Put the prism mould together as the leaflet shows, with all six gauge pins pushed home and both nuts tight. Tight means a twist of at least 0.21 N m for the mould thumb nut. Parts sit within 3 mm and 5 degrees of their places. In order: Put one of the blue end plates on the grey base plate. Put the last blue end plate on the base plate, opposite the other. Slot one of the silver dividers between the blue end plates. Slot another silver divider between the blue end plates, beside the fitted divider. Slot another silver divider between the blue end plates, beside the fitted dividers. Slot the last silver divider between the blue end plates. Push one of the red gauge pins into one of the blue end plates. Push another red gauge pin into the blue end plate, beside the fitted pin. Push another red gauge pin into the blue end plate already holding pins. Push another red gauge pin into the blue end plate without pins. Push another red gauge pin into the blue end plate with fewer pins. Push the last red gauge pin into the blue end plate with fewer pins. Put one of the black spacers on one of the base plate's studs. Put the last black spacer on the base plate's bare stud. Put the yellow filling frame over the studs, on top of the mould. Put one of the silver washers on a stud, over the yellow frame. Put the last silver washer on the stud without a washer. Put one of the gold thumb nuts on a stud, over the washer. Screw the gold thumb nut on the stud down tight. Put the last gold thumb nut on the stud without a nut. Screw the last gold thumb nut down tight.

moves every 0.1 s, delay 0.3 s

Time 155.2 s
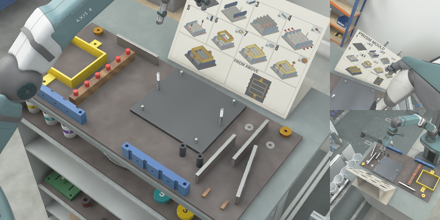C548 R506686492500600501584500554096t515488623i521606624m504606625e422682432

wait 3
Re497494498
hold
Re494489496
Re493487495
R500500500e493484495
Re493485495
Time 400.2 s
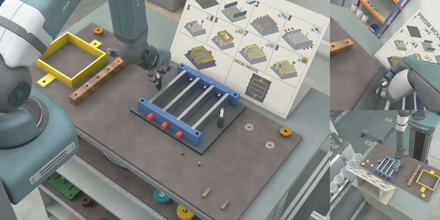C548 R492756506502600503559497581004t515534624i516560625m506545563e467616465

hold
hold
Rt501506499i501495499
Rt499500500i500500501
Rt500498500i500502500
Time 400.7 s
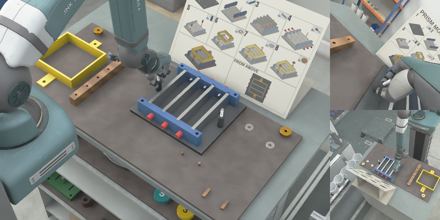C548 R492758506502600503559497581004t515534624i516560625m506545563e468620467

R500501500t500496500i500503500
Rt500491500i500508499m500500502
Rt500491500i500508500m500499506
hold
Rm500500510
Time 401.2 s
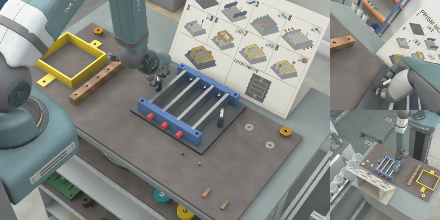C548 R492758506502600503559497581008t515531624i516563625m506545563e468620467

Rm500500509
Rm500500508
R500491500m500501505
R500477500
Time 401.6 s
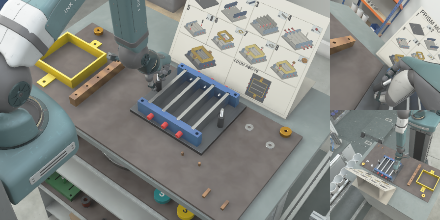C548 R492758506502600503559497581019t515523624i516571625m506543570e468620467

R500469499m500501499
R500471499m500500497
R500481500
R501491501m500500498
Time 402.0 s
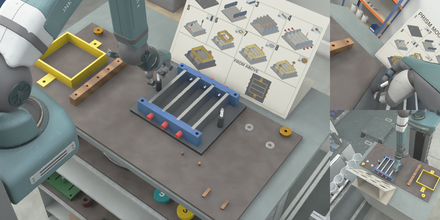C548 R492754506502600503559497581020t515523624i516571625m506544579e467616465

R500498500m500499498
hold
hold
Rt515496500i505491501m499498491
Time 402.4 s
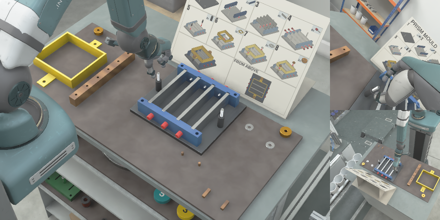C548 R492745506502600503559497581020t515523624i516571625m506544576e464608461

Ri505482495m499498491
Rt514496500i504481495m499497492
Rt512498499i500482493
Rt511499498i499487494m500499498
